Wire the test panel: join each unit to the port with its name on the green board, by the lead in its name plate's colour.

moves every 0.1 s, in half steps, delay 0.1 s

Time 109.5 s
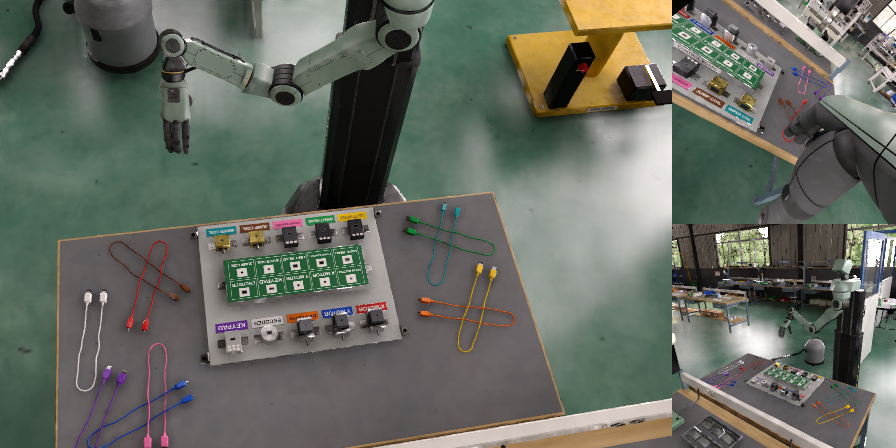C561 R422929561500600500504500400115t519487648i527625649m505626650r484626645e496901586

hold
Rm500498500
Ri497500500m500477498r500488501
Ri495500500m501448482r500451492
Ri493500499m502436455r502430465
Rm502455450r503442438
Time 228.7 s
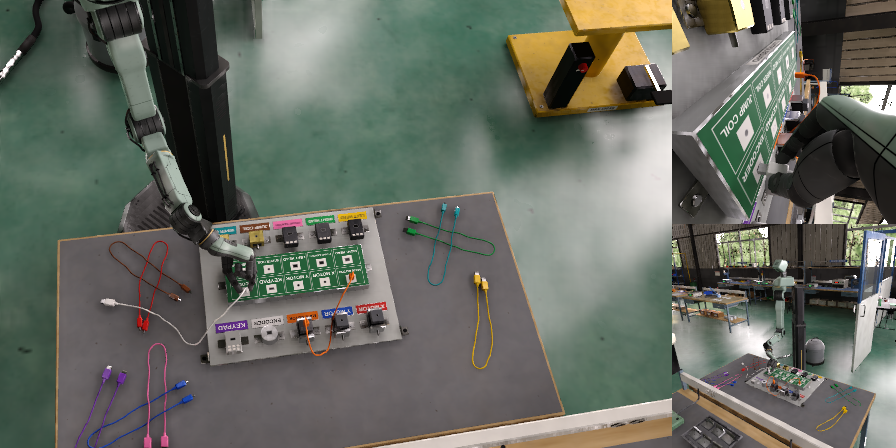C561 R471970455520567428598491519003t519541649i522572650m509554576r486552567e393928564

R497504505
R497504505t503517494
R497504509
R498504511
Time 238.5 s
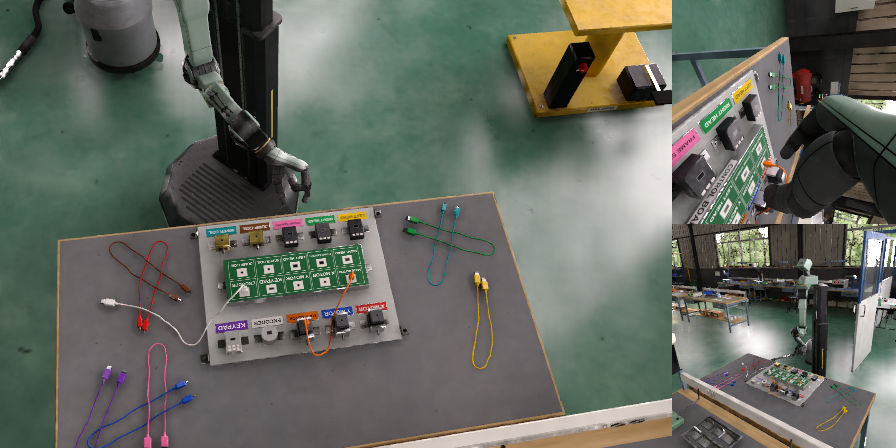C561 R507944519515567427598500520023t520527649i520586650m508552589r486548580e428929619

B440498498
B442498497
B445498496
B448499496
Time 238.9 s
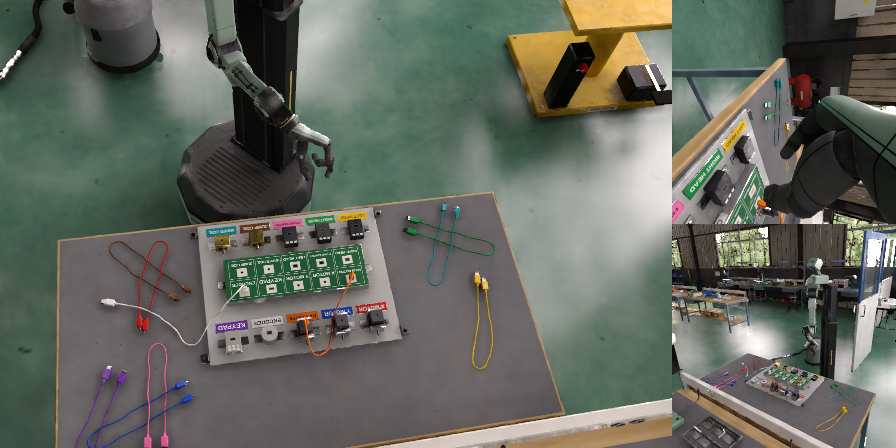C561 R523944541515567427598500520023t520527649i520586650m508552589r486548580e444929641

B452499496
B458499497
B463499497
B469499496
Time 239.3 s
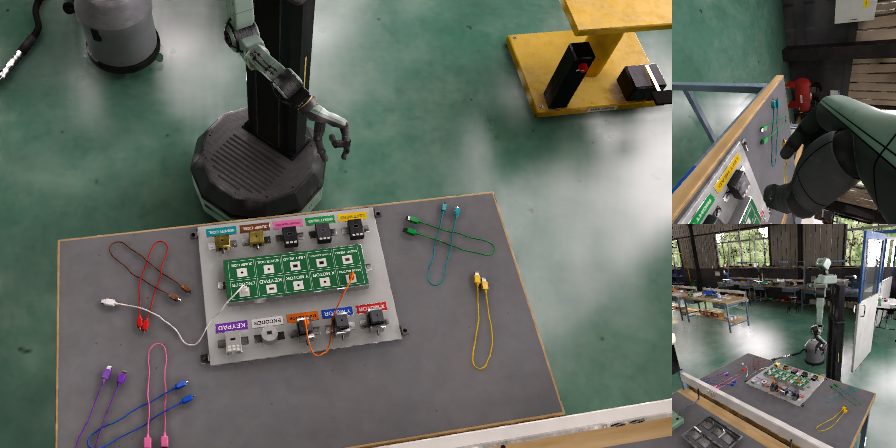C561 R534944556515567427598500520023t520527649i520586650m508552589r486548580e456929659

B475499496
B482499496
B489499496
R498500498500500500500
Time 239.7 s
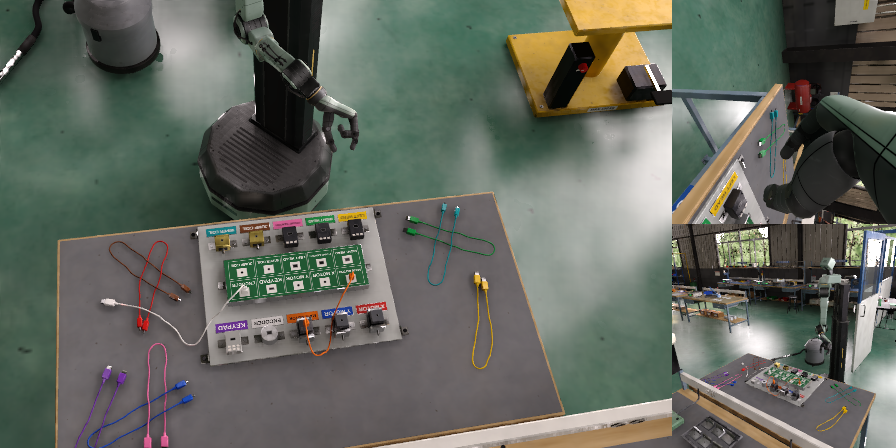C561 R541944566515567427598500520023t520527649i520586650m508552589r486548580e463929668

B503499503
B508499511
B513499519
B518500527
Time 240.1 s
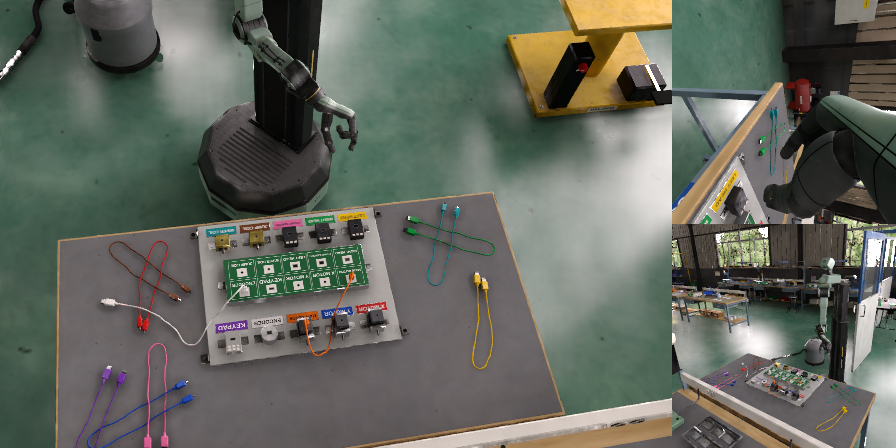C561 R540944564515567427598500520023t520527649i520586650m508552589r486548580e462929668

R502502500 B524500534
B529501539
B533501545
B537502550
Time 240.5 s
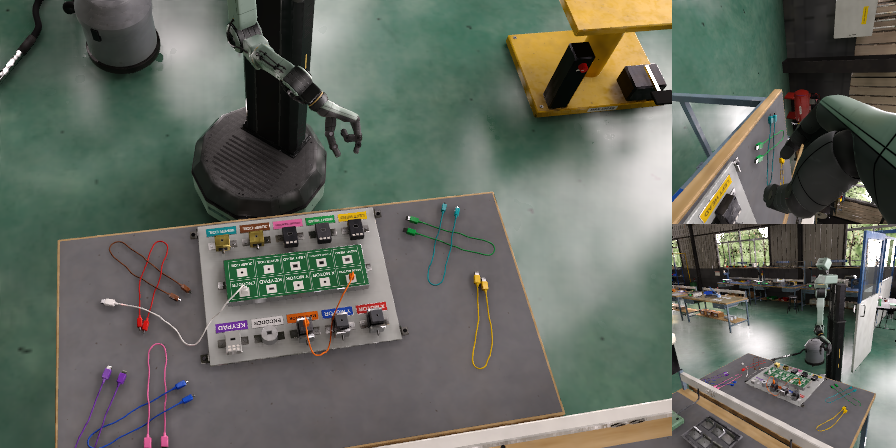C561 R544944561521567429596500529023t520527649i520586650m508552589r486548580e458929659

B542502555
B546503558
R500500498 B549504562
B552504564
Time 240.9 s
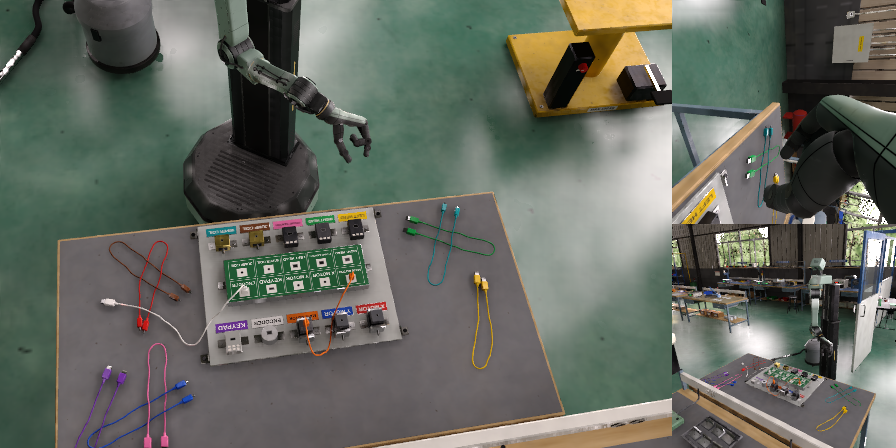C561 R553944558532567433590500543023t520527649i520586650m508552589r486548580e453929642

B555504564
B558505566
B559505568
B560505567
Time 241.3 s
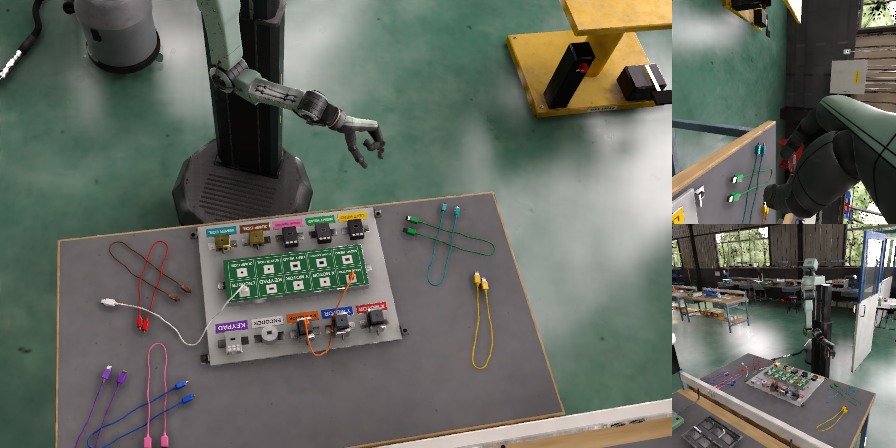C561 R564944555545567441580500560023t520527649i520586650m508552589r486548580e450929618

B560505567
B561505567
B561505566
B560505564
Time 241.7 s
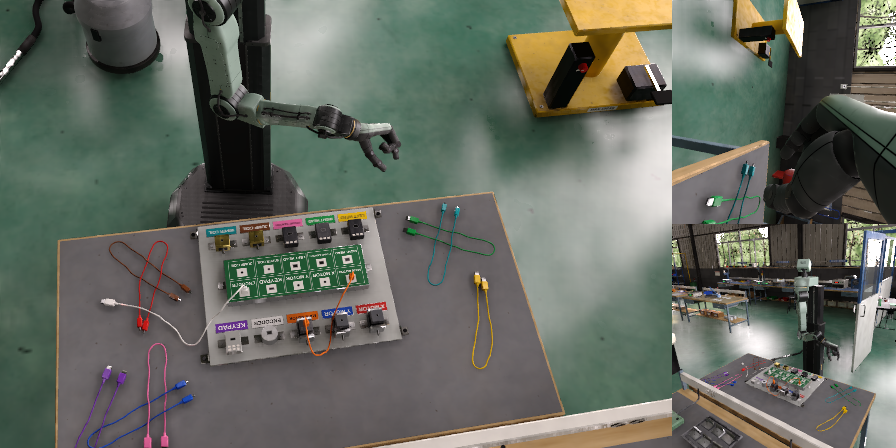C561 R577944554556567451565500576023t520527649i520586650m508552589r486548580e452929591

B558505562
B557505560
B555504557
B552504554
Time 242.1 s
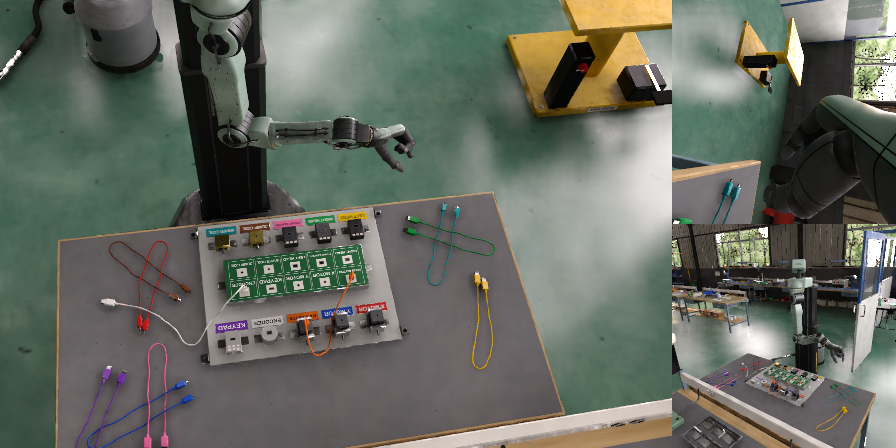C561 R589944555565567464548500587023t520527649i520586650m508552589r486548580e459929566

B549504553
B545504549
B542503543
B538503537
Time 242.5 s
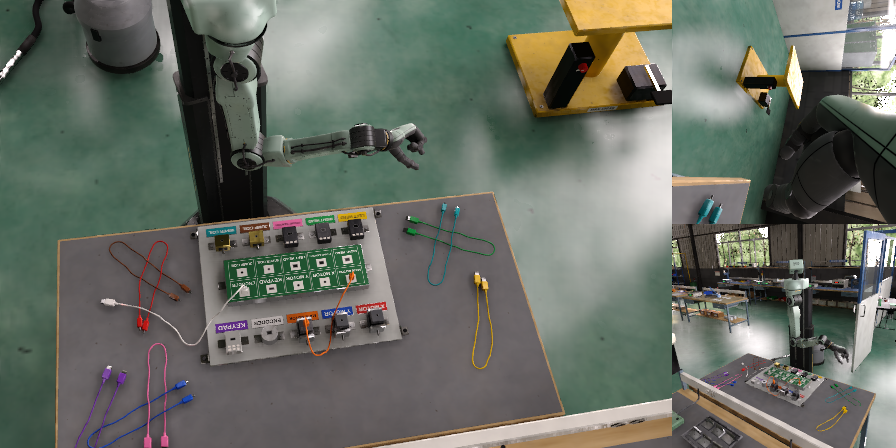C561 R599944559570567476533500594023t520527649i520586650m508552589r486548580e469929547

B533502533
B528502526
B524502520
R500500500 B519501514
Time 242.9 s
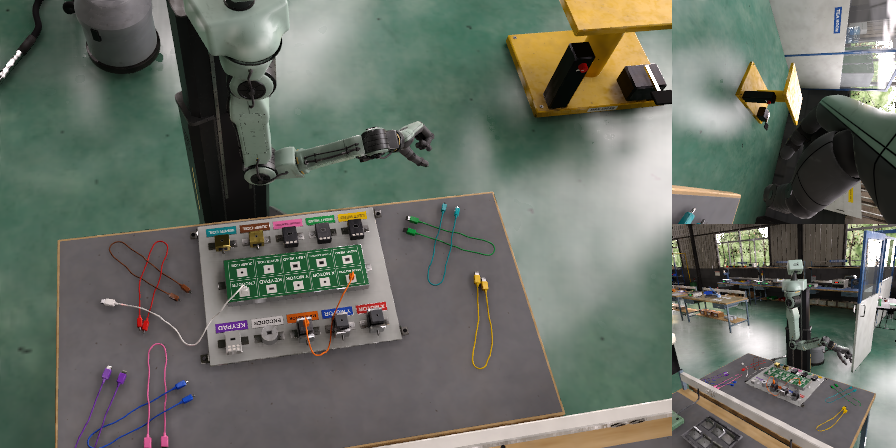C561 R605944562572567484522500598023t520527649i520586650m508552589r486548580e478929534

R499500498 B513501509
B508501506
hold
hold
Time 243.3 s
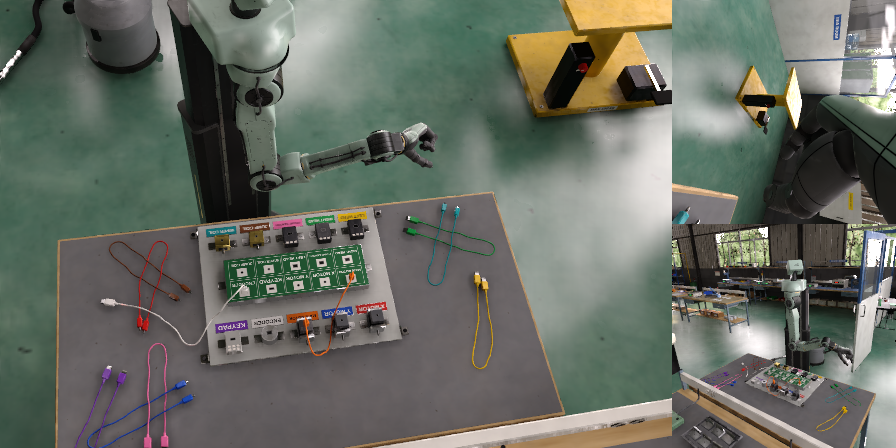C561 R608944561573567486519500598023t520527649i520586650m508552589r486548580e482929529

hold
hold
R502500499
hold
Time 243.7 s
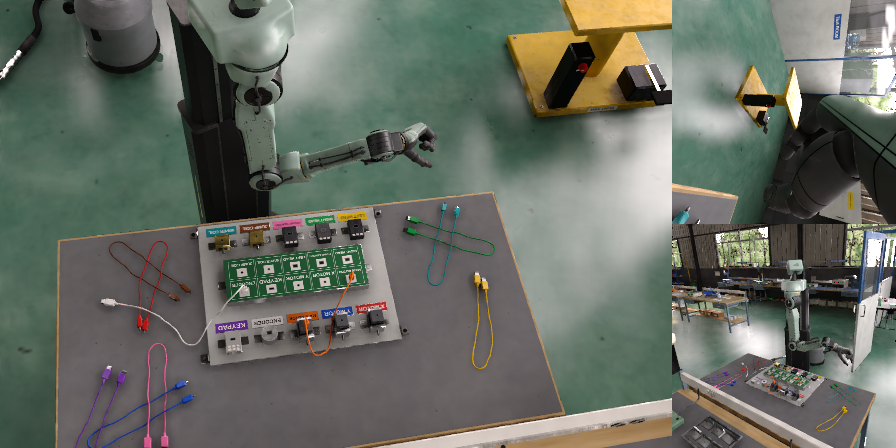C561 R607944561573567486519500598023t520527649i520586650m508552589r486548580e482929529

hold
hold
hold
hold
B500500500 E499500
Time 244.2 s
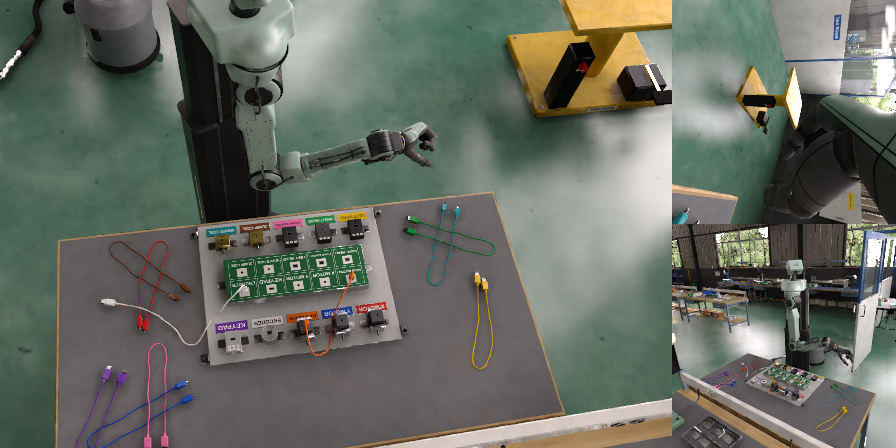C561 R608944561573567486519500598023t520527649i520586650m508552589r486548580e483929529

E486500
E462500
E432500
E401500
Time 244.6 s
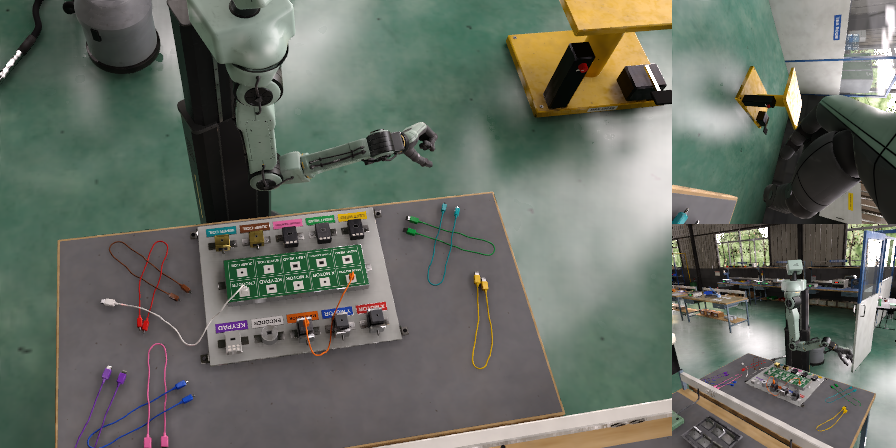C561 R608944561573567486519500598023t520527649i520586650m508552589r486548580e483929529

E376500
E357500
E347500
E346500
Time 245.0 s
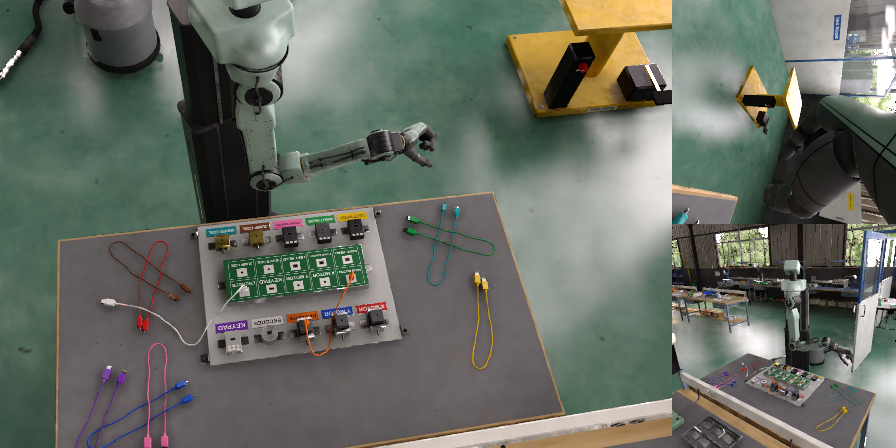C561 R608944561573567486519500598023t520527649i520586650m508552589r486548580e483929529

E354500
E371500
E396500
E427500
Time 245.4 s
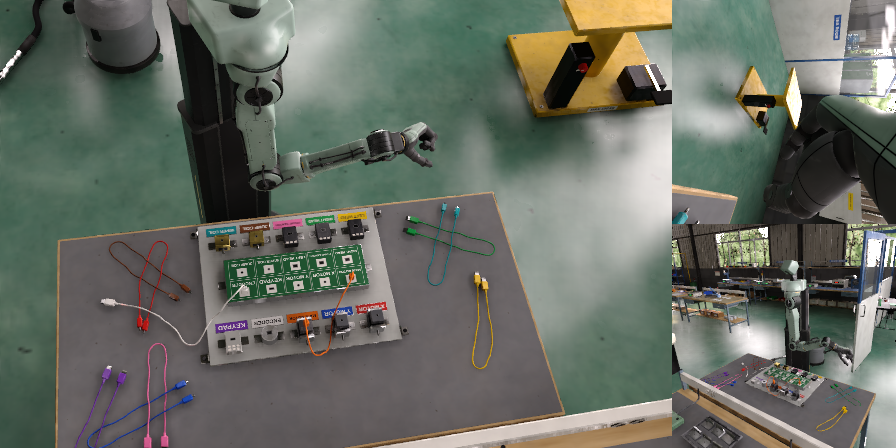C561 R608944561573567486519500598023t520527649i520586650m508552589r486548580e483929529

hold
hold
hold
hold
